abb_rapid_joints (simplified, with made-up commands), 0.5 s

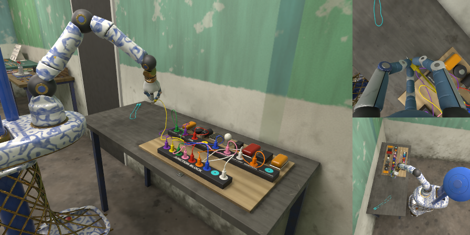R joints 19 32 -17 99 48 53 9, 551 -165 188, 35 33 -88, 34 -92 -21, 6, tips 0 -8 144, 12 4 145, -12 4 145. Torso joints 576. Base. Camera -198 -1112 558, 65 66 -37, 72 -70 1
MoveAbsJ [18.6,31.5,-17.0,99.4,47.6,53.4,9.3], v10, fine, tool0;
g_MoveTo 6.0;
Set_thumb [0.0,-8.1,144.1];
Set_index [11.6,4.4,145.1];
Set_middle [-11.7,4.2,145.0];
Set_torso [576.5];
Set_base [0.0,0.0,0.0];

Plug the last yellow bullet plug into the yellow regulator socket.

MoveAbsJ [27.5,32.3,-17.6,98.4,48.8,46.8,-18.4], v300, fine, tool0;
g_MoveTo 0.0;
Set_thumb [0.0,-4.2,142.2];
Set_index [-3.2,0.1,137.1];
Set_middle [3.3,0.1,137.0];
Set_base [0.2,-0.1,0.0];
